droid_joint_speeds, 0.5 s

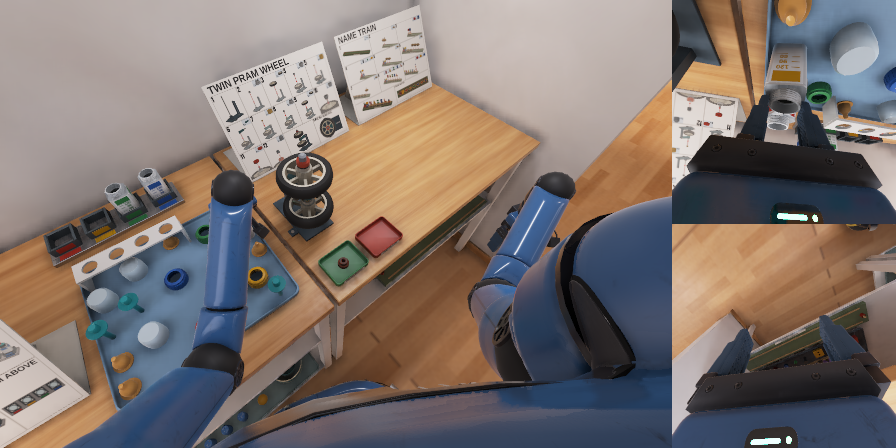R joints 56 27 78 0 -105 -56, 367 -642 772, 0 0 -100, 0 100 0, 94. L joints -23 25 97 -20 -98 35, 626 69 889, 48 17 -86, -33 94 0, 41. Torso joints 594. Base. Head -19 55. Camera 98 -24 1509, 54 -19 -82, -33 -94 0

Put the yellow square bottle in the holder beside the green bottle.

[0.00, 0.00, 0.00, 0.00, 0.00, 0.00, 0.00, -0.01, 0.05, 0.10, -0.01, -0.14, -0.04, 0.66, 0.000, 0.000, 0.000, 0.000, 0.00, 0.00]
